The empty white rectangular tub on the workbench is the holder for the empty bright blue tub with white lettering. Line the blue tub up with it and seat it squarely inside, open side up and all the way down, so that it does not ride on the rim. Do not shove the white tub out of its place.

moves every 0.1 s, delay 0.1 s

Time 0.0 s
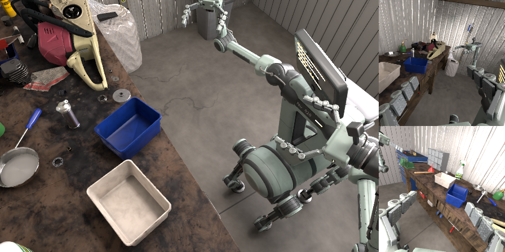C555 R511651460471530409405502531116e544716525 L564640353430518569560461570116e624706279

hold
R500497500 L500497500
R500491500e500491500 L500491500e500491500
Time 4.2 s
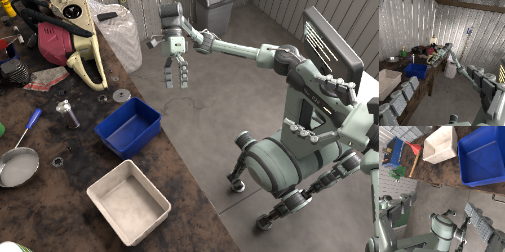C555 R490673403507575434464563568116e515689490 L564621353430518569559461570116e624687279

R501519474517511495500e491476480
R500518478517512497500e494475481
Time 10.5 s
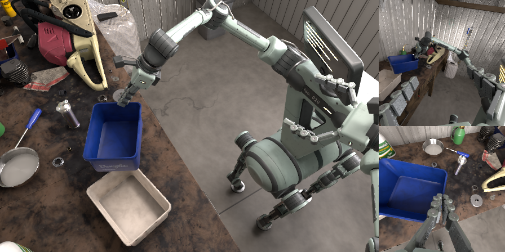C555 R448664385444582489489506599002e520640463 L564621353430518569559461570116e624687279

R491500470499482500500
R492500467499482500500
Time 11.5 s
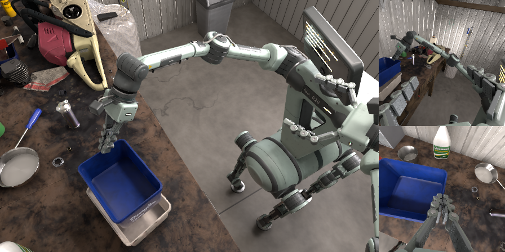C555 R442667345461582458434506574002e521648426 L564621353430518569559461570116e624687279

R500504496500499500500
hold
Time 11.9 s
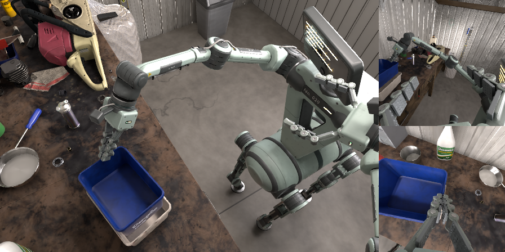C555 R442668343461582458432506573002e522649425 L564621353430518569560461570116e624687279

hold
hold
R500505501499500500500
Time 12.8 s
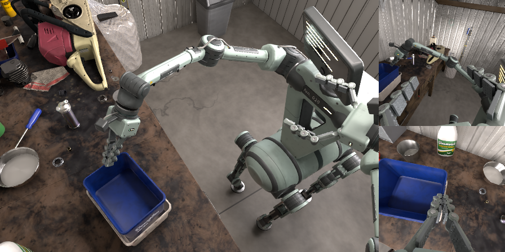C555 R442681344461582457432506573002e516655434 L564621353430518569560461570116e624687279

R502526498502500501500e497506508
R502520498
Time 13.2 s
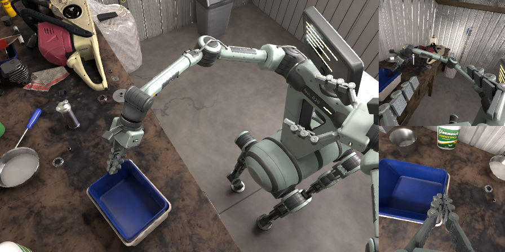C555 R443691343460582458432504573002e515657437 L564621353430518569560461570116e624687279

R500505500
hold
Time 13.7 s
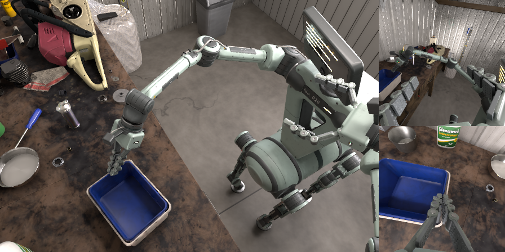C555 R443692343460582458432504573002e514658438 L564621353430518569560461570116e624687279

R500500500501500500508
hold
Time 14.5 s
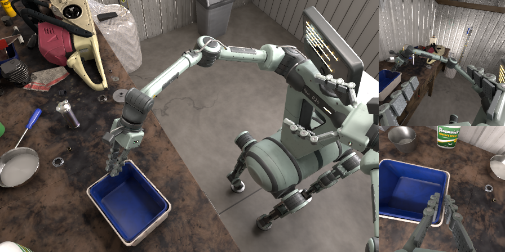C555 R442688343460582459432503573017e515656436 L564621353430518569560461570116e624687279

R512458507500500500540
R519458514500500500540
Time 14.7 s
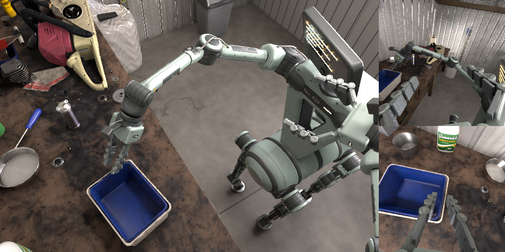C555 R445679344460582459432503573040e517652437 L564621353430518569560461570116e624687279

R527466521500500500530
R528475522
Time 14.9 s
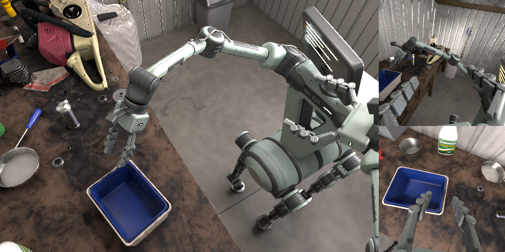C555 R451671349460582459432503573068e517647444 L564621353430518569560461570116e624687279

R523482518
R515490511
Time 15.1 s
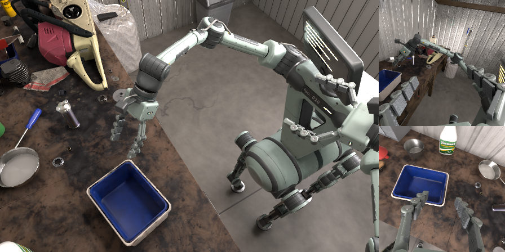C555 R456667353459581459432503573070e518645450 L564621353430518569560461570116e624687279

R506497504
hold
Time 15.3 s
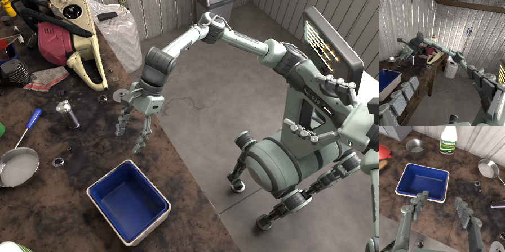C555 R458666354459582459432503573070e518644451 L564621353430518569560461570116e624687279

hold
hold
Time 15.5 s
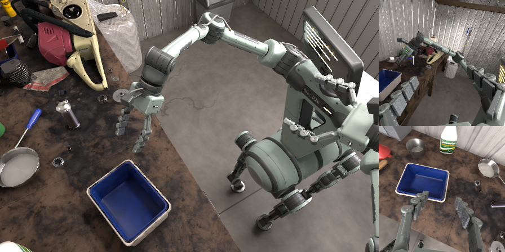C555 R458666354460582459432503573070e518644451 L564621353430518569560461570116e624687279

hold
R500500500
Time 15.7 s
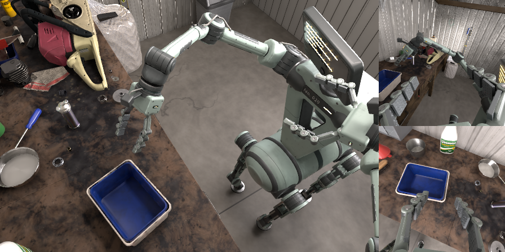C555 R458666354460582459432503573070e518644451 L564621353430518569560461570116e624687279

hold
hold
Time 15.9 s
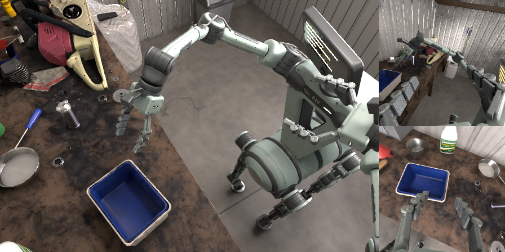C555 R458666354460582459432503573070e518644451 L564621353430518569560461570116e624687279

hold
hold
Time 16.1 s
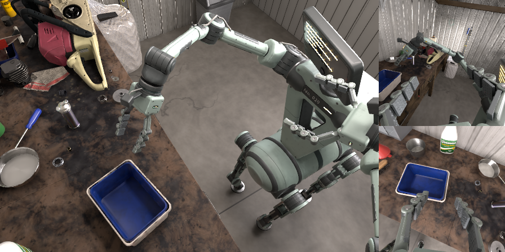C555 R458666354460582459432503573070e518644451 L564621353430518569560461570116e624687279

hold
hold
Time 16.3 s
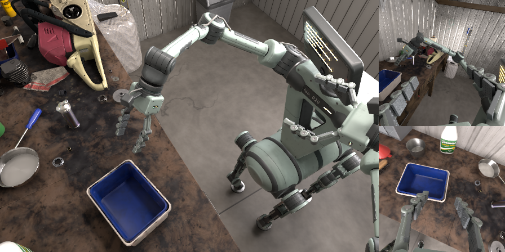C555 R458666354460582459432503573070e518644451 L564621353430518569560461570116e624687279

done
